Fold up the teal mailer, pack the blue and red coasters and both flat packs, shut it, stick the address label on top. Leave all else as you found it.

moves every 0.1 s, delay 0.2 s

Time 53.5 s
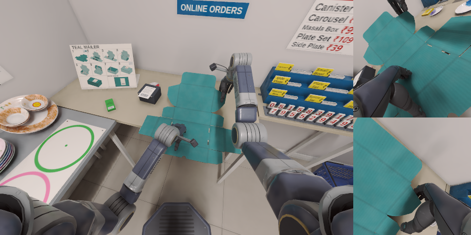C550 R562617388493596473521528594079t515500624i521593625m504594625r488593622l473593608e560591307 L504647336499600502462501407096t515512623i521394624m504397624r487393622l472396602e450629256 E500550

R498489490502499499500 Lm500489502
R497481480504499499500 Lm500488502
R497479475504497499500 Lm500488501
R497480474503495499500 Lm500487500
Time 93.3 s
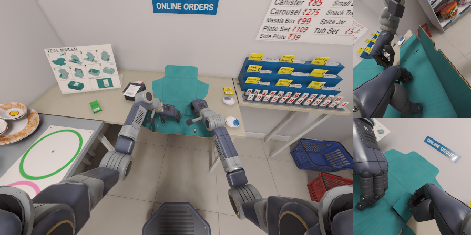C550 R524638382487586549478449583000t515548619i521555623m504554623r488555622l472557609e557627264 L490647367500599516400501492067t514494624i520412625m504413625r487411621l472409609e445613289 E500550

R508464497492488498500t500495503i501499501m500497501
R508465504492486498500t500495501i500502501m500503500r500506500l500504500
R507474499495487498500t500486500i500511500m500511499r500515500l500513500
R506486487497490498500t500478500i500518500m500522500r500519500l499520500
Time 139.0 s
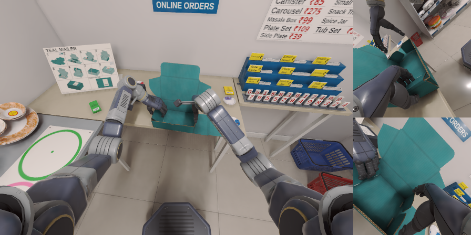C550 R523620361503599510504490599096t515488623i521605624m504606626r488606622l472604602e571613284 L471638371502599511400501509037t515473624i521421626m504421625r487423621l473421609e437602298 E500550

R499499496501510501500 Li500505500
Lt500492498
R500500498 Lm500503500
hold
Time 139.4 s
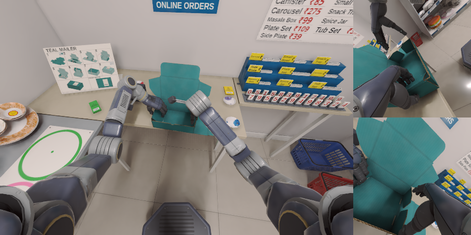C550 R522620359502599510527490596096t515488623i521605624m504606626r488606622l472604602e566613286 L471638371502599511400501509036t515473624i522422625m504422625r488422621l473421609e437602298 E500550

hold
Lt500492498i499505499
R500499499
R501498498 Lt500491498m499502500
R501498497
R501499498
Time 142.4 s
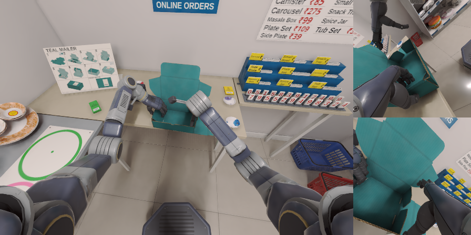C550 R522620358502599510526490596096t515464607i521630607m504631608r488631604l469624585e566613285 L471638371502599511400501509035t515472624i521423626m504421625r488422621l473421609e437602298 E500550

Lt501493498i500507498
hold
Lm500500499
Lt500493498i500507499
hold
hold
hold
Lm500500501
Li500507500
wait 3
Li500506499
hold
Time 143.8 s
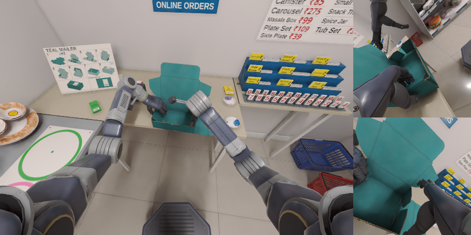C550 R522620358502599510526490596096t515464607i521630607m504631608r488631604l469625584e566613285 L471638371502599510400501509035t515473625i521424625m504421625r488422621l473421609e437602298 E500550

hold
hold
Lt501494499
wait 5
Li499505499
R500502499
R500519502502499499500e504506491 Lt500493498
R501536505504498498500e505513480
R501531503504498499500e503512481 L501499499i500505500
R500518500
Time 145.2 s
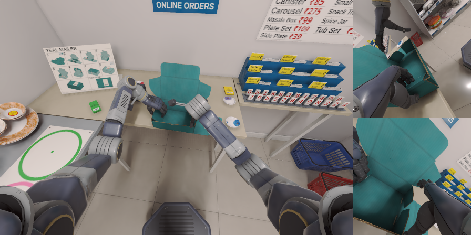C550 R522626359503599512525488596096t515464607i521630607m504631608r488631604l469625584e567614284 L471638371502599510400501509035t515472625i521424625m504421625r488422621l473421609e437602298 E500550

R500511499
R500509498
R500508497
R500508497
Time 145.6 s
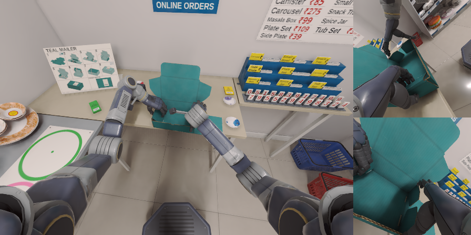C550 R522634360503599515524485596096t515464606i521630607m504631608r488631604l469625584e568618278 L471638371502599510400501509035t515472624i521423626m504421625r488422621l473421609e437602298 E500550

R500508497 Lt501494499i500505499
R500509496 Lm501500499
R500509496
R499505494m500497502 Lt500494499m500502500
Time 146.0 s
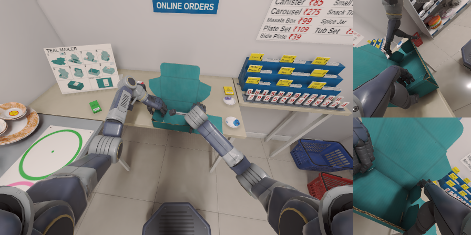C550 R522636359503599514524486596096t515464606i521630607m504632607r488631604l469625584e568619277 L471638371502599511400501509035t515472624i521424625m504421625r488422621l473421609e437602298 E500550

hold
Rm500493504
R500502497
Rm500492505 Lm500501500
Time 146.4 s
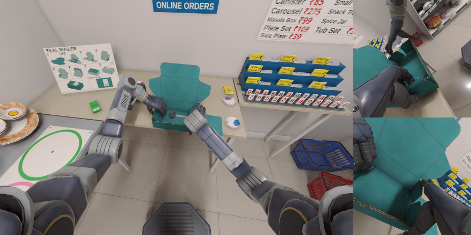C550 R522637358504599516524484596096t515464606i521630607m504635605r488631604l469625584e567620274 L471638371502599511400501509034t515472625i521424625m504422625r488422621l473421609e437602298 E500550

Rm501492505
Rt500503503i500497503m501492506r500497503l501499502 Lm500502500
Rt500509508i500489509m501487510r500489509l503492509 Li501504500
R500503499t500512509i500488510m501488510r500488510l502491510
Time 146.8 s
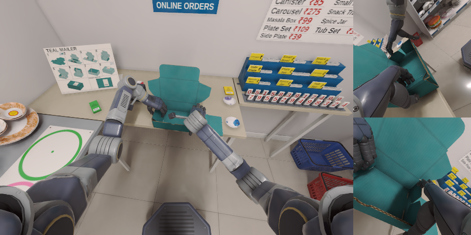C550 R522637357504599517524483596096t515464607i521630607m503631608r488631604l469625584e567621274 L471638371501599511400501509034t515472625i521424625m504423625r488422621l473421609e437602298 E500550

Rt500510507i500488509m501487510r500488509l502489511
Rt501504504i500487508m501487509r500488508l500488509
Rt501493496i500492505m501485509r500490506l500493506 Li500503499m500501499
R500506499t500491492i500494503m501483509r500495503l500495503 Lt499495498
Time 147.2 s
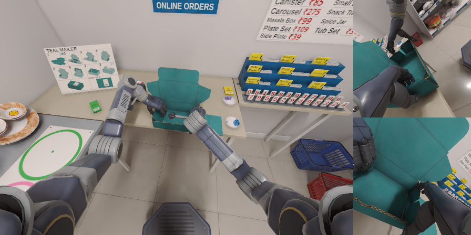C550 R522636358504598518524482595096t515474615i521618617m503625614r488618615l472615594e567621274 L471638371502599511400501509034t515472625i522424625m504423625r488422621l473421609e438602298 E500550

Rt500498497i500499500m501494501l500499501 Li499503499
R500507498t500505503i500498501m501493501 Lt499495499i499503500
R500506498t500506504i500499500 Lm500502500
R500504498
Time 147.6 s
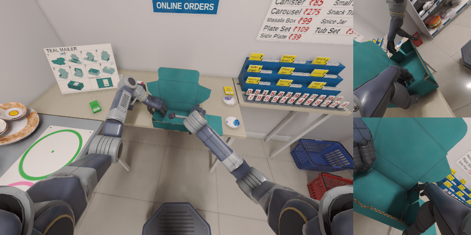C550 R522636358505598519524481595096t515469612i521609622m503624617r488610620l472607601e567621274 L471638371502599511400501509034t515472624i521424625m504423625r488422621l473421609e438602298 E500550

Rt500502500i500499500r500499501l500499501 Li500502500
Rt500501501i500499501m501491504
Rt500501501
Rt500501501i500498501r500499500 Lt500495499
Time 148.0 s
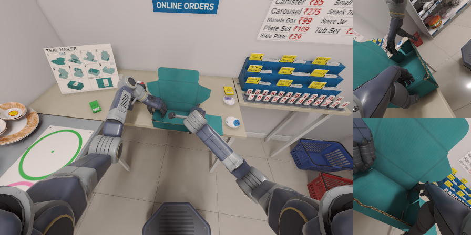C550 R522636358504598518524482595096t515475615i521607623m503624616r488609621l472606601e567621274 L471638371502599511400501509034t515472625i521424625m504424625r488422621l473421609e438602298 E500550

Rt500502501m500490505
hold
Ri500499501 Lt500496499m500501500
Rt500501501m501489505
Ri500498501 Li500502500
Rt500502501m501489505
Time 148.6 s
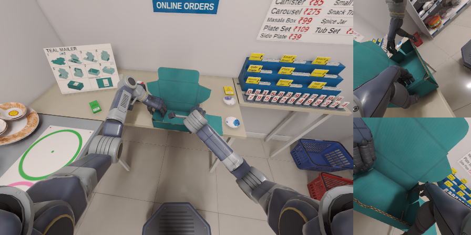C550 R522635358504598518524482595096t515477617i520606624m503624616r488608621l472605602e567620274 L471638371502599511400501509034t515472625i521424625m504424625r488422621l473421609e438602298 E500550

R500505498t500503500m500488505
Rt500503501m500487506
hold
Li500501500
R501505497
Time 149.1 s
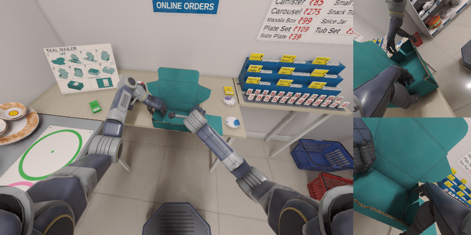C550 R522635358504598518524481595096t515481618i520604625m503623617r488608621l472605602e567620274 L471638371502599511400501509034t515473625i521424625m504424625r488422621l473421609e438602298 E500550

Rm501487505 Lm501501500
Rt500501501
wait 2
Rt500501500m500486505
Rt500501500 Lm499501500
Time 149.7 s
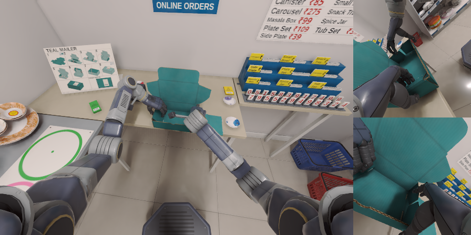C550 R522635358504598518524481595096t515482620i520604625m504622619r488608621l472605602e567620274 L471638371502599511400501509034t515472625i521424626m505423625r488422621l473421609e437602298 E500550

hold
hold
hold
Li500501499m500502499
hold
hold
Li500501500
hold
R500505497
hold
hold
Lt499496499i500501501
Lm501501500
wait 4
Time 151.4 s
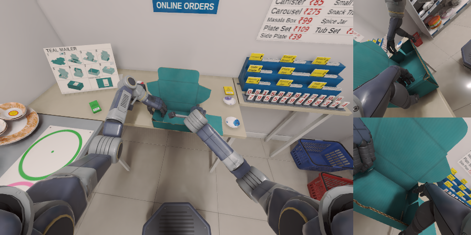C550 R522635358504598518524482595096t515483620i520604625m504622619r488608621l472605602e567620274 L471638371502599511400501509034t515472625i521423626m504423625r488422621l473421609e437602298 E500550

Lt500497499i500502499m499502500
hold
hold
Li500501500
Lt500496499m500501500
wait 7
Lt501496499m500501500
hold
Lt501496500
hold
hold
hold
hold
hold
Lm501501500
hold
hold
Lt500496499
hold
Lm499501500
hold
hold
hold
hold
hold
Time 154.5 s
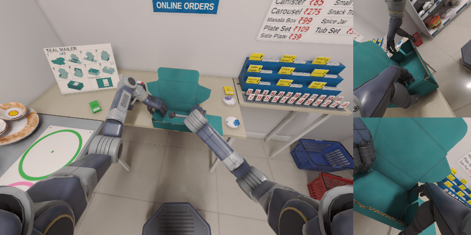C550 R522635358504598518524482595096t515483620i520604625m504622619r488608621l472605602e567620274 L471638371502599511400501509034t515473625i521423625m504423625r488422621l473421609e438602298 E500550

Ri500496501r500493501l500496503
Rt500501501
R500506498t500502501i500497501
Ri500498500m500486505 Lm500501499
Rt500502500m500485505r500499500l500499501
R500505497i501499500
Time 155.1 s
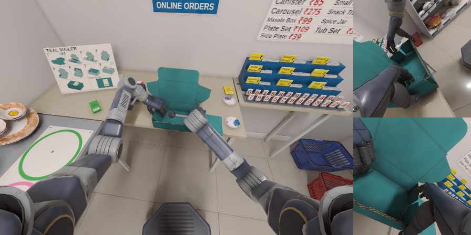C550 R522635358504598518524481595096t515485620i520600626m504621619r488601622l472601604e567620274 L471638371502599511400501509034t515473625i521423625m504423625r488422621l473421609e438602298 E500550

hold
Rm500486505
hold
Lm500501500
